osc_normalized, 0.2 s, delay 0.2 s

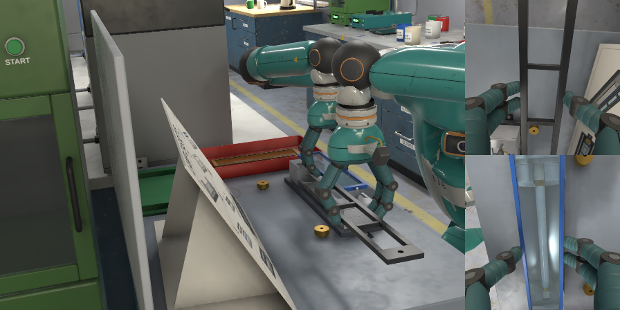R 383 -141 908, 2 4 -100, 94 -33 1, 49, tips 0 -33 145, 12 33 146, -12 33 146. L 569 115 944, 0 0 -100, 94 -33 0, 50, tips 0 33 145, 12 -33 146, -12 -33 146. Base. Camera 1182 711 1334, -52 -79 -32, -83 56 -6

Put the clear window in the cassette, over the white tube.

[0.000, 0.002, -0.006, 0.000, 0.000, 0.000, 0.47, 0.000, 0.000, 0.000, 0.000, 0.000, 0.000, 0.000, 0.000, 0.000, 0.000, 0.000, 0.000, 0.000, 0.000, 0.000, 0.44, 0.000, 0.000, 0.000, 0.000, 0.000, 0.000, 0.000, 0.000, 0.000, 0.000, 0.000, 0.000]
